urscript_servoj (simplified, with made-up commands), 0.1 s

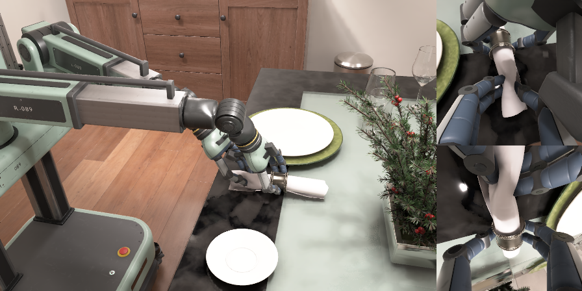R joints -5 88 214 16 -62 -88, 781 -53 34, 41 28 -87, -2 96 29, 42, tips 0 -30 145, 12 30 146, -12 28 146. L joints -21 83 103 -8 -41 102, 695 -52 27, 66 -15 -74, -22 -97 0, 9, tips 0 12 147, 12 -14 148, -12 -14 148. Torso joints 515. Camera 866 -854 684, -23 79 -56, 97 25 -5
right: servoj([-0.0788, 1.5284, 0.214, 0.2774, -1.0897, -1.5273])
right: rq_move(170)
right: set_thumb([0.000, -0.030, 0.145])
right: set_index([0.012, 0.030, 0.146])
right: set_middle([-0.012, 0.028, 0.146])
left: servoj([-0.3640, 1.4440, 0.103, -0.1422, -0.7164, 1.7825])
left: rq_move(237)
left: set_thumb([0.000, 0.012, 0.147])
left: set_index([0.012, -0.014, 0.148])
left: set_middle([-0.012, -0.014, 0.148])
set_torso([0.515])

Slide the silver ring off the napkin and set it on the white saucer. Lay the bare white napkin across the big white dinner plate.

right: servoj([-0.0791, 1.5309, 0.217, 0.2785, -1.0864, -1.5280])
right: rq_move(199)
right: set_thumb([0.000, -0.017, 0.141])
right: set_index([0.012, 0.020, 0.144])
right: set_middle([-0.012, 0.019, 0.144])
left: servoj([-0.3680, 1.4432, 0.099, -0.1475, -0.7167, 1.7889])
left: rq_move(255)
left: set_thumb([0.000, 0.010, 0.146])
left: set_index([0.012, -0.007, 0.147])
left: set_middle([-0.012, -0.010, 0.147])
